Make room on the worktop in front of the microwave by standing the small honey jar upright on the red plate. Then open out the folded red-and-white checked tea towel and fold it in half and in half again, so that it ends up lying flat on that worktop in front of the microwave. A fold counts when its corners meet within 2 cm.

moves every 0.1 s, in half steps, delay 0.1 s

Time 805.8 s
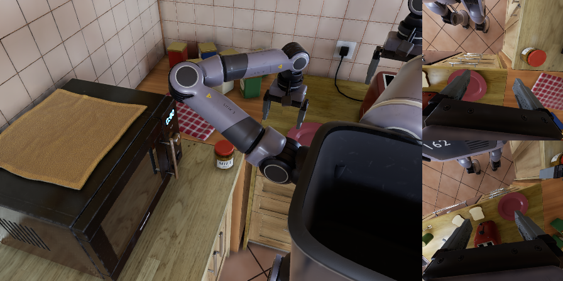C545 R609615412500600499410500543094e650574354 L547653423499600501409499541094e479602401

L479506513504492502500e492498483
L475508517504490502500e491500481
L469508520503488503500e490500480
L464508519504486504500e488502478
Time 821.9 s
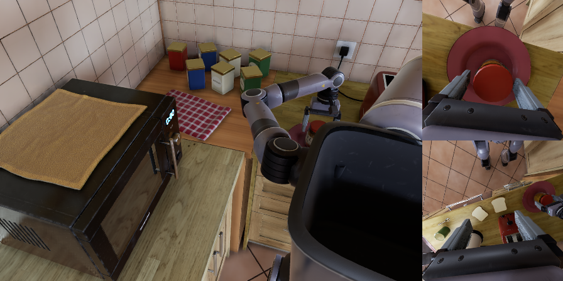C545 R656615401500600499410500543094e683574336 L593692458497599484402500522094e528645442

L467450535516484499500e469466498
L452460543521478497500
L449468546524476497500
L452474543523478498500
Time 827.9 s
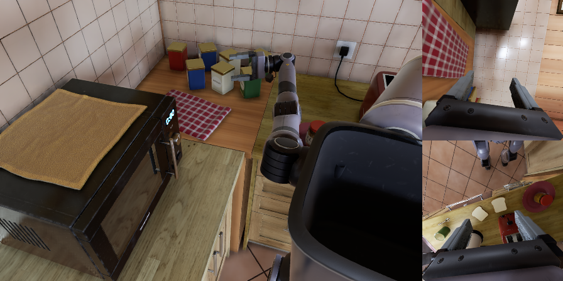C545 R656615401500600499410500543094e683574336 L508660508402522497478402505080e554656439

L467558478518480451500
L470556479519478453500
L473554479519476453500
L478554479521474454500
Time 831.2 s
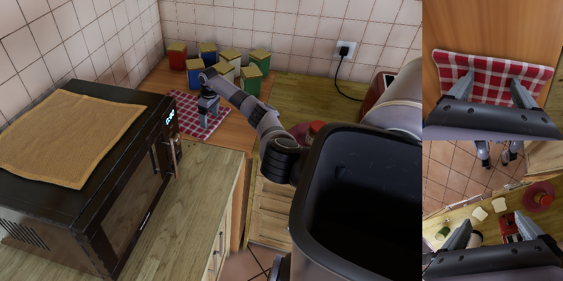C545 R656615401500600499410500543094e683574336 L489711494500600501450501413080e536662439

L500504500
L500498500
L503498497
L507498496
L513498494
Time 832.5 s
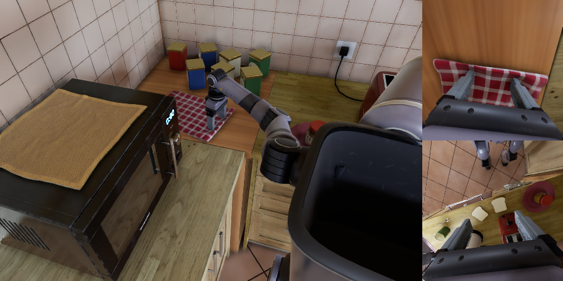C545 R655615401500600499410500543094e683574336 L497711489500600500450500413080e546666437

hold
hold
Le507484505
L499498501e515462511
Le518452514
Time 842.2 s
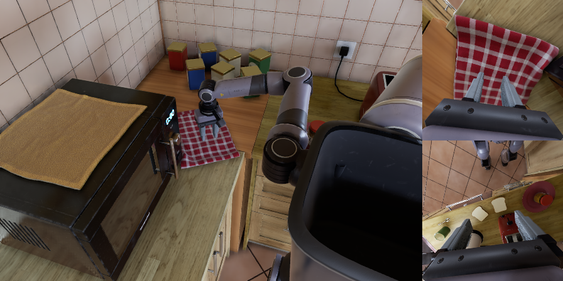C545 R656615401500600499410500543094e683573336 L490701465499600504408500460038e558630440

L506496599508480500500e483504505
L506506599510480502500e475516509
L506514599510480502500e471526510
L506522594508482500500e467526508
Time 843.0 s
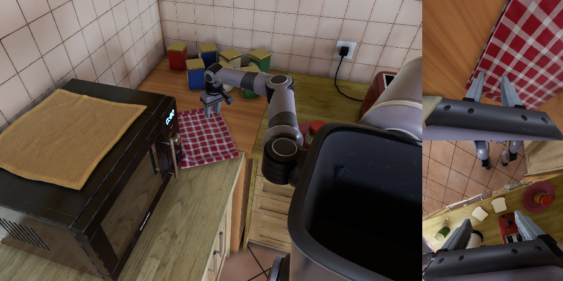C545 R655615401500600499410500543094e683574336 L492709501495599513420503440038e545639443

L500520524
L501514516
L501510510
hold
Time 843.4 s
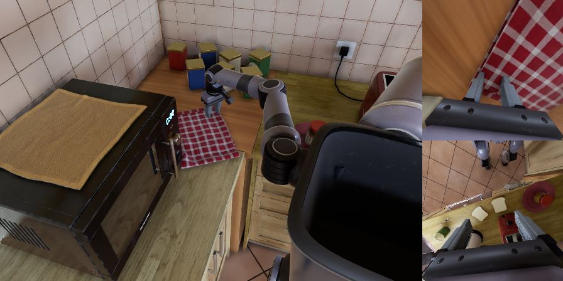C545 R656615401500600499410500543094e683574336 L492711504495599513420504440038e541642443

hold
hold
L507504502500502500500
L517504504499508501500
L534504507500514503500
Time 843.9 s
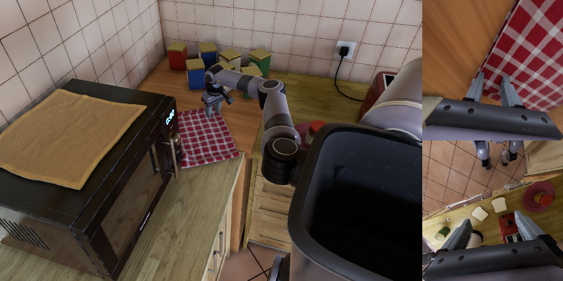C545 R655615401500600499410500543094e683574336 L494711504495599513419503442038e542643443

L548504511500520503500
L562504512498526504500
L566506511498530504500
L570506509497530503500e539494492
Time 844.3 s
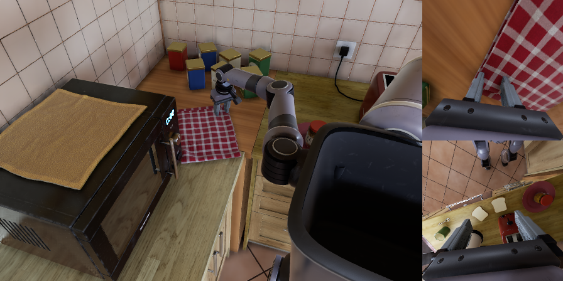C545 R656615401500600499410500543094e683574336 L506711507494599513409501458038e550643442

L572506505497530503500
L574506501498530504500
L572506500498530504500
L565506498497528503500
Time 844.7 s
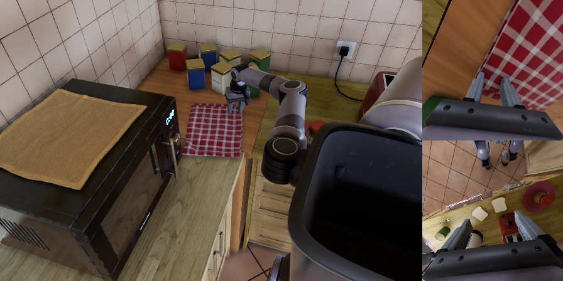C545 R656615401500600499410500543094e683574336 L521711507495599514402498478038e560642439

L555506496497524503500
L541506495499518501500
L527506497499512501500
L514506498
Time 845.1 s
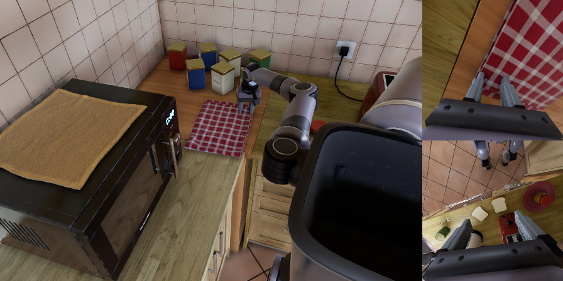C545 R656615401500600499410500543094e683574336 L529711507495599513400496492038e565641437

hold
hold
hold
L504506496500502500500
L508506490500504500500
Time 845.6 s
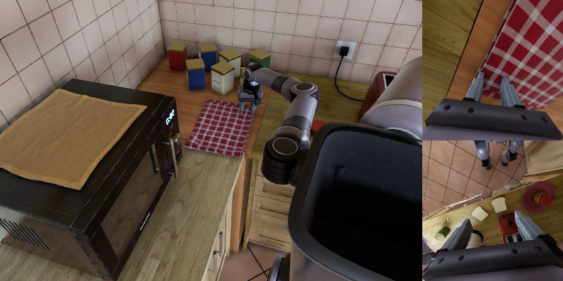C545 R655615401500600499410500543094e683574336 L530711507495599513400496493038e566641437

L509506489499506501500
L508504490499504501512
L505498493499500501500
L504490496500494500500
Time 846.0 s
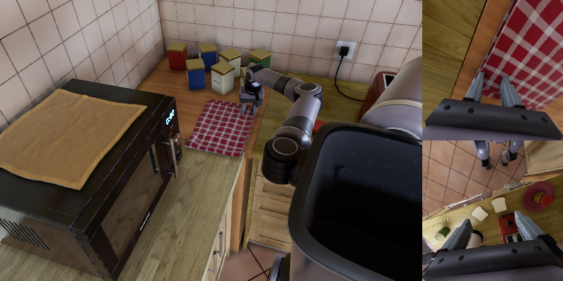C545 R655615401500600499410500543094e683574336 L532711505495599513400495494042e569641436

L506478500499486499500e500482503
L506466503497478500500
L507468505496468498500
L508474503497460497500
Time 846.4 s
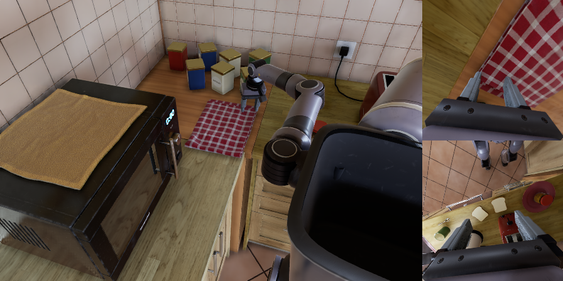C545 R655615401500600499410500543094e683575336 L533705505494599510402496479050e568638436

L508486503497456497500
L508496503496454496500
L508500503494452497500
L508500503494450497500
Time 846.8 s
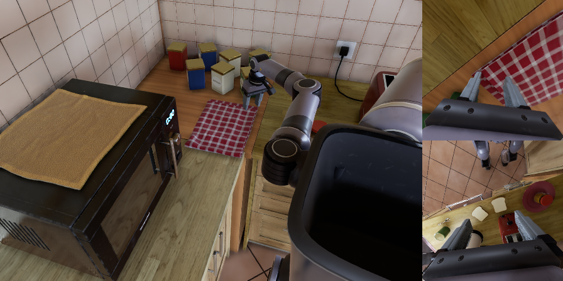C545 R655615401500600499410500543094e683575336 L535703506494600504416497446050e566639437

L508502503496450496500e477502510
L508500503497450497500e480498507
L508498503497450497500e480498507
L508498503496452496500
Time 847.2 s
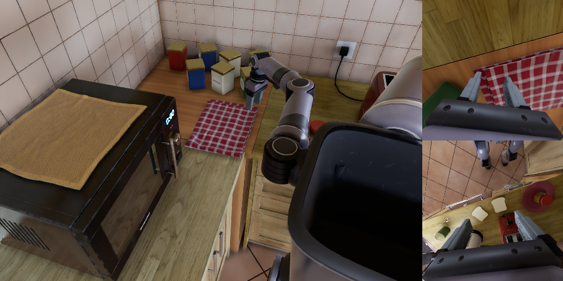C545 R656615401500600499410500543094e683573336 L537703507495600499442496419050e561639439

L508500503496460496500
L508502503497468497500
L508502503499478499500
L508502503500488500500
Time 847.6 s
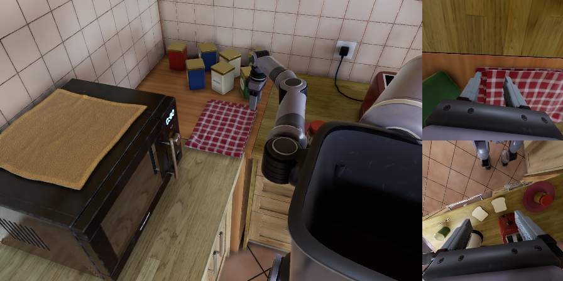C545 R656615401500600499410500543094e683574336 L539703508498600495463495407050e556640440

L504502502500494500500
L501502501
hold
hold
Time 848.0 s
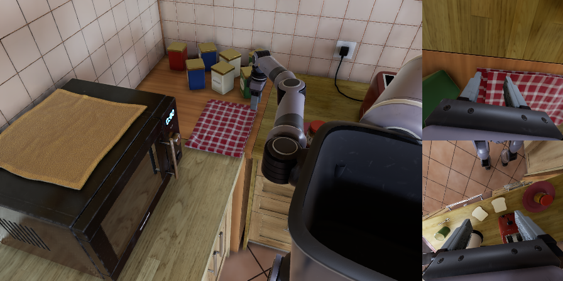C545 R655615401500600499410500543094e683574336 L539703508498600495466495406050e556640441

L497508503500498500500
L495516507500496500500
L494526508500496500500
L494530508500494500500
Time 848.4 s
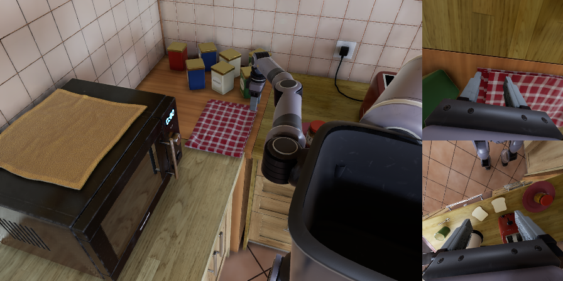C545 R655615401500600499410500543094e683574336 L538706509498600495468495405050e552642441

L495528507
L497522506500498500500
L499516501
L500508500
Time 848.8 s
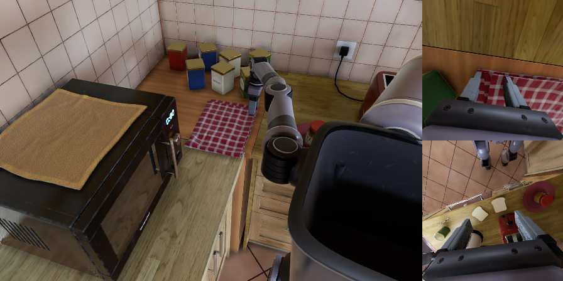C545 R655615401500600499410500543094e683574336 L537711510498600495470495405050e546646442

L501504501
hold
hold
hold
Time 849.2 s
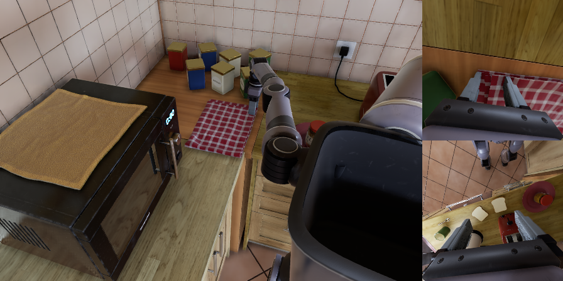C545 R656615401500600499410500543094e683574336 L537711511498600495471495405050e545646442

L500502500500500500490
L500504500500500500490
L500504500500500500490
hold
L500504500500500500490
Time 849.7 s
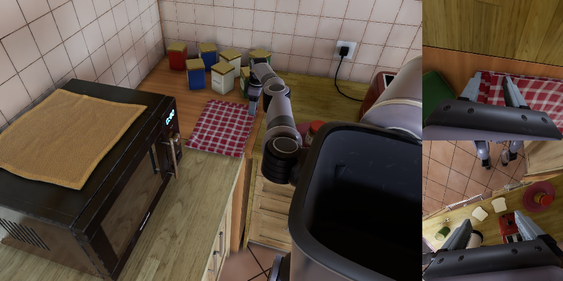C545 R656615401500600499410500543094e683574336 L537711511498600495471495405040e545646442

L501504499500500500490
L501504499500500500490
L500504500500500500490
L500504500500500500490
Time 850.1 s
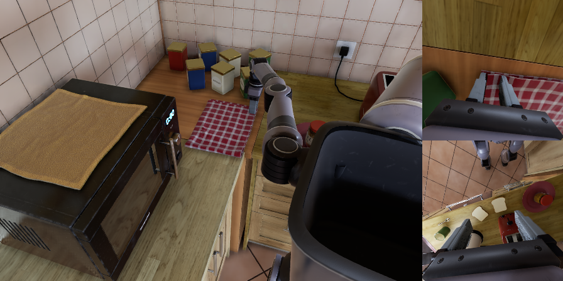C545 R656615401500600499410500543094e683574336 L538711510498600495471495404031e546646442

L500504500500500500490
L500504500500500500490
L500504500499500501490
L500504500499500501490
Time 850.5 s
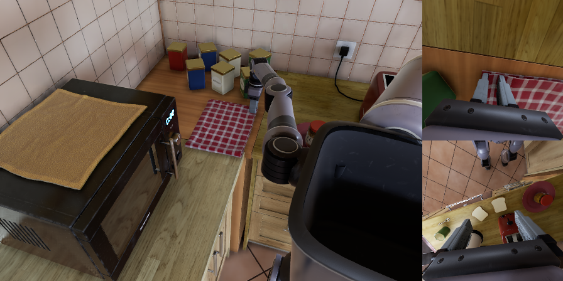C545 R656615401500600499410500543094e683574336 L538711511498600496471495404022e546646442

L499504499500500500490
hold
L500504500499500499493
L499504499499500499493
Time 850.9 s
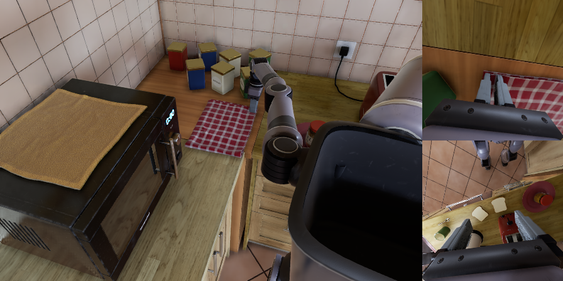C545 R656615401500600499410500543094e683574336 L538711511498600496471495404014e545646442

L499504499500500500493
L500506497499500501495
hold
hold
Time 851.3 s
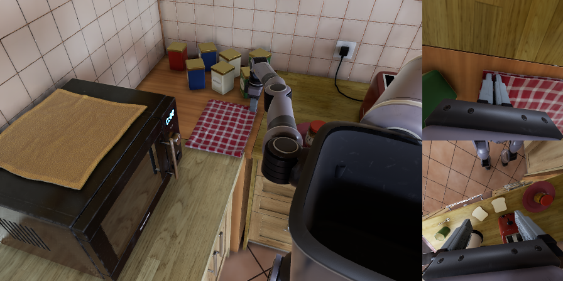C545 R656615401500600499410500543094e683574336 L537711511498600495471495404008e545646442

hold
L500504497
L497496494
L493482490
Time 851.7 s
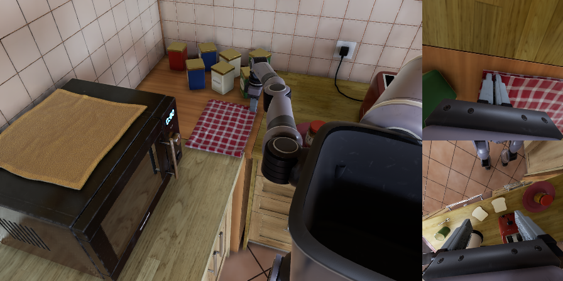C545 R656615401500600499410500543094e683574336 L537710510498600495471495404006e548645442

L490466482
L487454477e557462489
Re499500499 L486452472
L487462474500500500500
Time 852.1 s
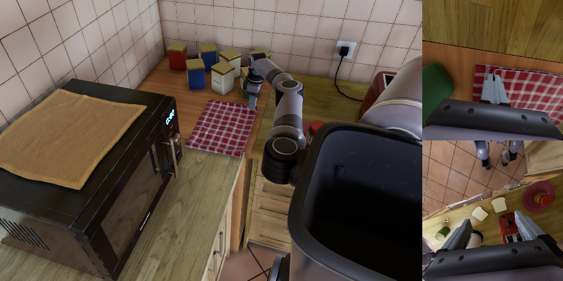C545 R656615401500600499410500543094e683575336 L535703506499600495471495405003e559638440

L490474482
L496490490
hold
hold
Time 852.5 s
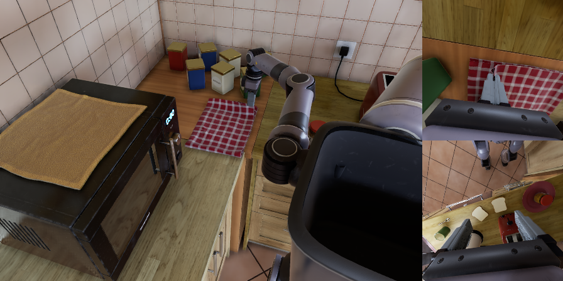C545 R656615401500600499410500543094e683574336 L534698503499600495471495404003e562635439

hold
L493494490499500499500
L489488475497500497500
L481478455495500494500
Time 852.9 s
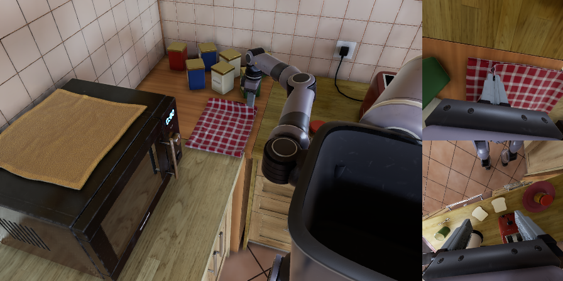C545 R655615401500600499410500543094e683574336 L532697500500600494471494405003e563633438

L475468436491500490500
L467462422488500489500
L462456410486498488500
L461454403487498485500
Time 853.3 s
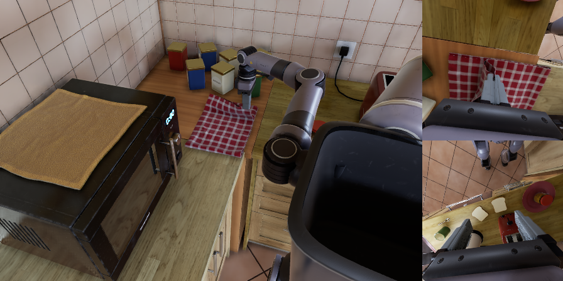C545 R656615401500600499410500543094e683574336 L526689483508599487471490405003e568627436

L461454403487500485500
L460456404485500486500
L458458403485500486500e487466498
L460466402488498487500e485466498
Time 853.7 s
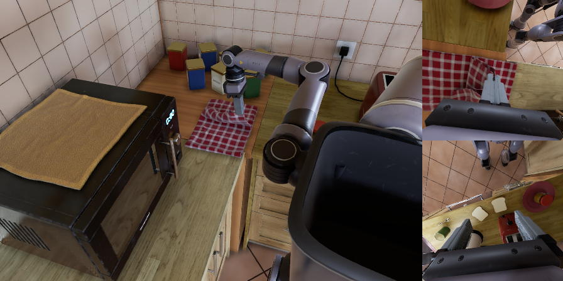C545 R656615401500600499410500543094e683574336 L517679462519596478469485406003e567620434

L463474399491498487500e482474500
L463486396492498488500e480480502
L462494395493500490500e477482504
L462498395495500488500e468482507
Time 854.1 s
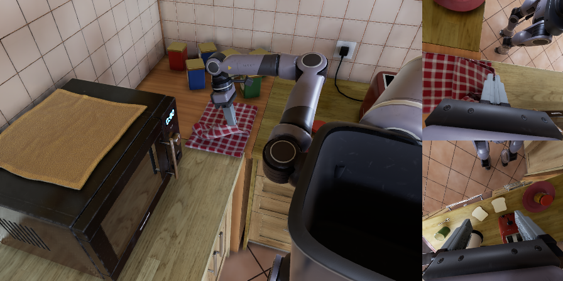C545 R655615401500600499410500543094e683574336 L510676440528592474469483406003e563614434

L463500393495498488500
L464506395496498490500
L466514396499500493500
L468526399500500494500
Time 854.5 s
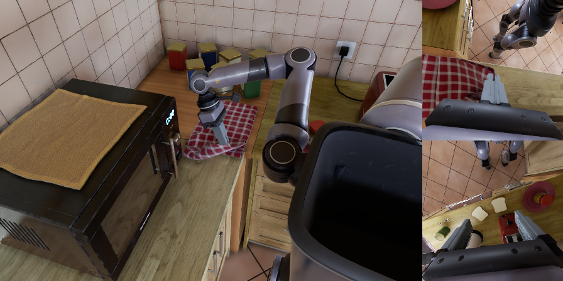C545 R656615401500600499410500543094e683574336 L503677417536590474469485406003e554612437

L470536404503500494500
L471546405506500497500
L474552405509500498500e412498507
L475554407509500498500
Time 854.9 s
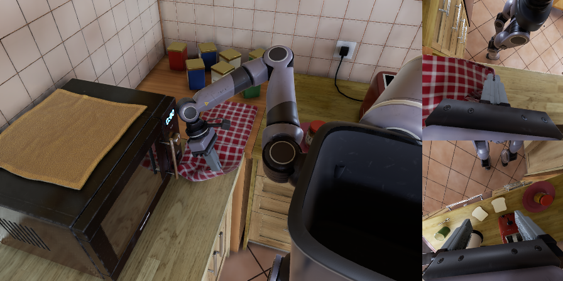C545 R656615401500600499410500543094e683574336 L497686396539590479469491405003e536612439

L475554407509500498500
L476554411508500500500
L478554415508500500500
L478550425
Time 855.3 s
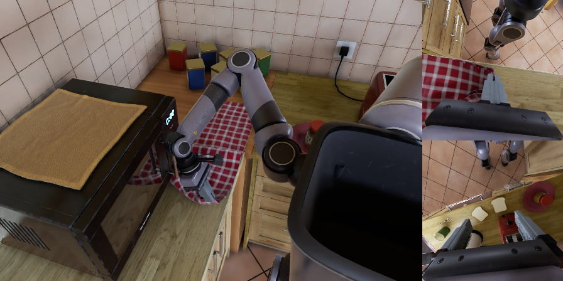C545 R656615401500600499410500543094e683574336 L492698376540590486469498405003e510615435

L482546438503500500500
L488538457
L492530473
L492520483
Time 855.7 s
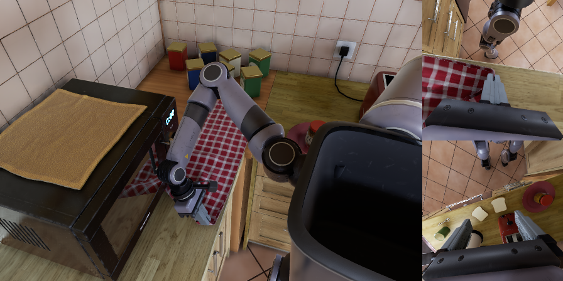C545 R655615401500600499410500543094e683574336 L490707366540591487470500405003e496620429

L496512490500502500500
L499506496
hold
hold
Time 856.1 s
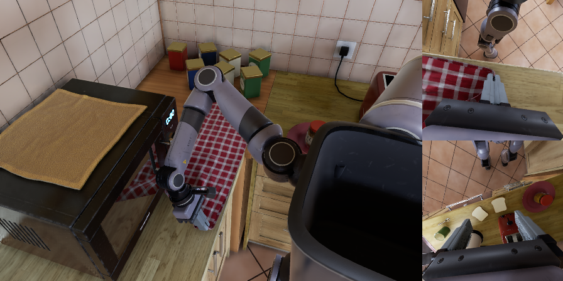C545 R656615401500600499410500543094e683574336 L489708365540591487469500405003e494621428

hold
L500500500500500500523
hold
hold
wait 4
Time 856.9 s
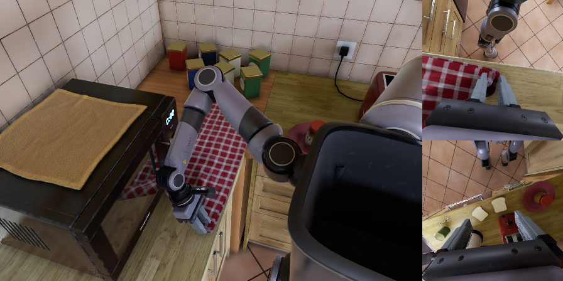C545 R656615401500600499410500543094e683574336 L489709365540591487469500405026e494621428

hold
L500498500
L500496500
L499492499
L500486497
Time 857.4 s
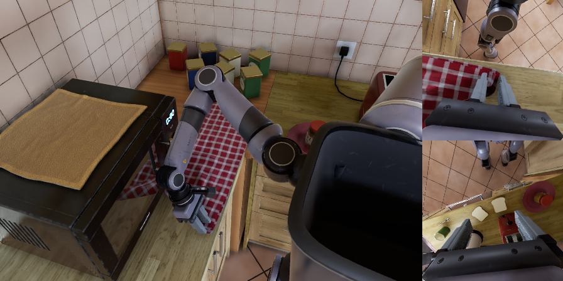C545 R656615401500600499410500543094e683574336 L489708365540591487469500405026e494621428

L499478496
L499468493
L499466493
L497472494
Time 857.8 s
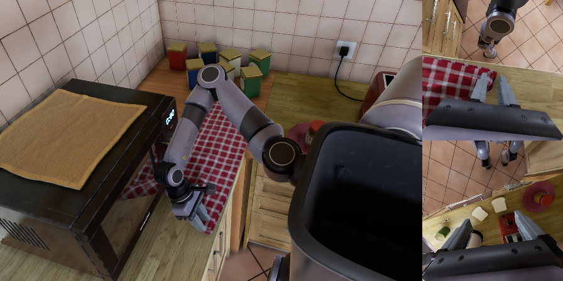C545 R656615401500600499410500543094e683574336 L489701363540591487469500405026e496620429

L496482498500502500516
L495492507503506503500
L492498518507512507500
L487500530512520513500
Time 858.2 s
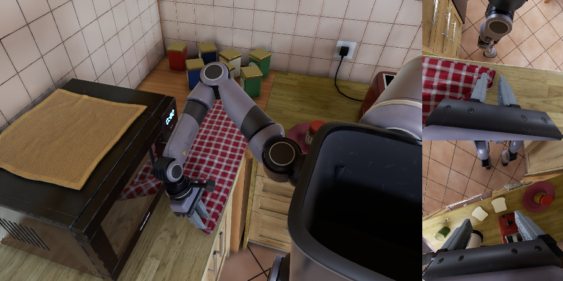C545 R655615401500600499410500543094e683574336 L487699365537592488464502407042e498619430

L482500540516528518500
L479500548519534521500
L477498553521538524500
L477498553521540524500
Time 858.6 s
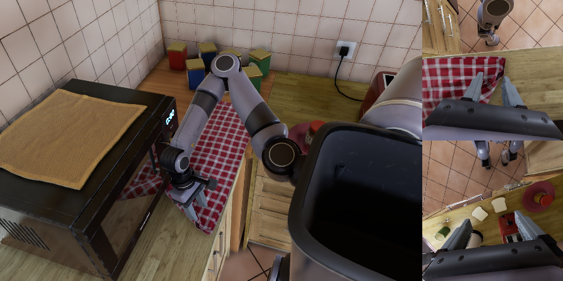C545 R655615401500600499410500543094e683574336 L483699375519598494442506419042e507612433

L479500548521540524500
L479502546521538524500
L481502544521538524500
L482504543520536522500
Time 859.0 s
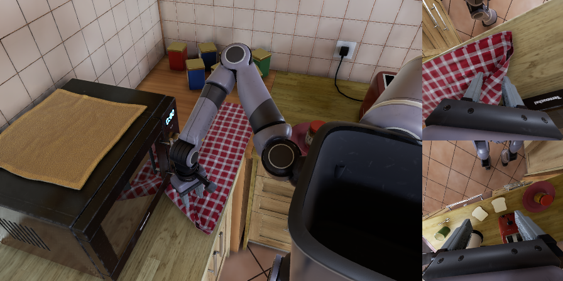C545 R656615401500600499410500543094e683574336 L478699387499600509417504444042e512605432

L481506541517532519500
L482508540513526515500
L485508537509518510500
L490506528
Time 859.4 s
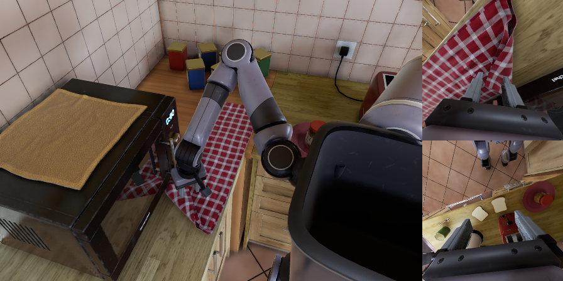C545 R655615401500600499410500543094e683574336 L475701394492598518409500458042e513603431

L493504517503502500500
L495502507
hold
hold
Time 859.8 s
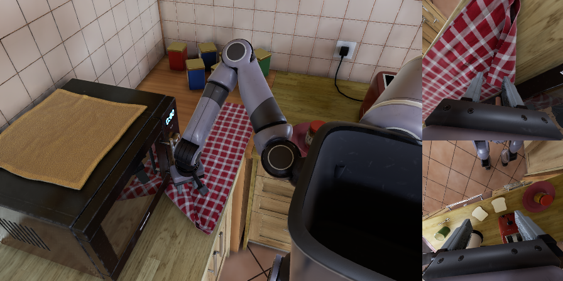C545 R655615401500600499410500543094e683574336 L474701396492598519409500459042e513603431

L500510500500502500500
L497520500
L496528501500504500500
L496534501
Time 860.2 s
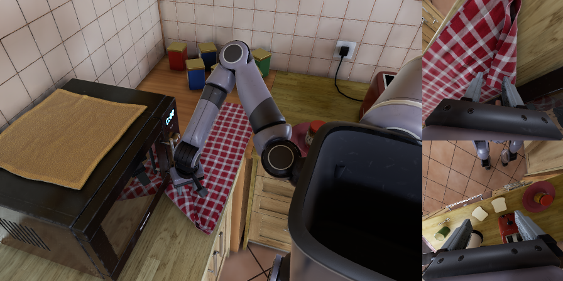C545 R655615401500600499410500543094e683574336 L473705396492598520408500461042e510605431

L497532503500504500500
L499526501
L500516500
L500508500
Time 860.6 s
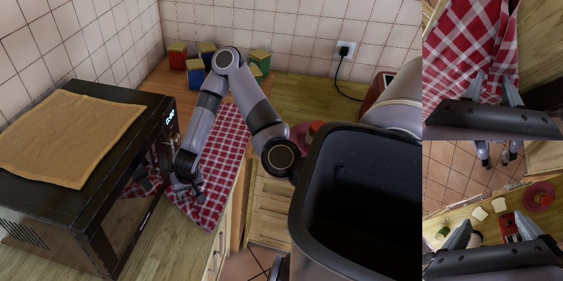C545 R655615401500600499410500543094e683574336 L473711397493598520407500463042e506608430

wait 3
L500502500500500500460
L500502500500500500460
L500502500500500500460
hold
hold
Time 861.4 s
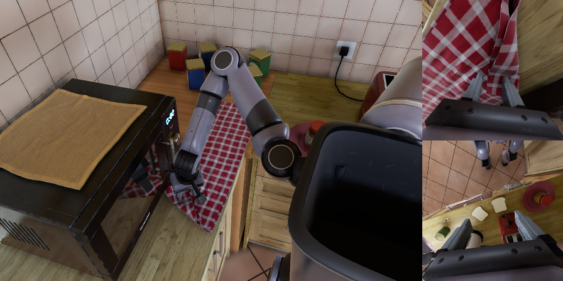C545 R656615401500600499410500543094e683574336 L473711396492598519407500463029e506608431

L501502501500500500493
L501502501500500500495
hold
hold
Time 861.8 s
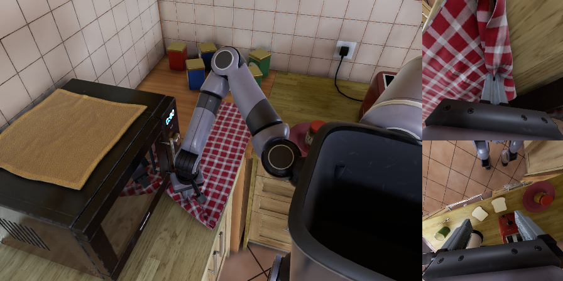C545 R656615401500600499410500543094e683574336 L473711397492598519407499463003e506608431

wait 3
L497498497500498500500
L495490494500496500500
L491478487500492500500
L485468481499488499500
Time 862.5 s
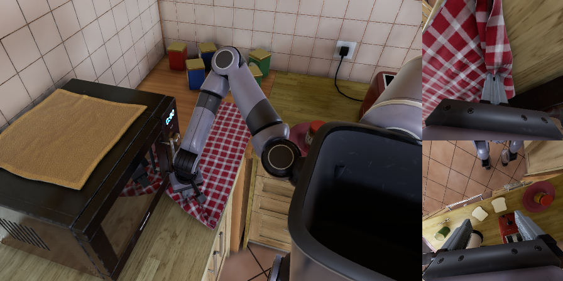C545 R655615401500600499410500543094e683574336 L472709395491598519409499460003e507607430

L484464477493484498500
L484464474487478498500
L482470471483470499500
L479478468483466499500
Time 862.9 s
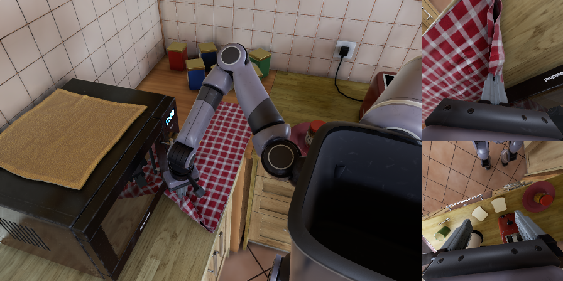C545 R656615401500600499410500543094e683574336 L468701389490599509417497445003e511606432

L476488465489464502500
L472496466497462508500
L470502470506460513500
L470506476515464516500
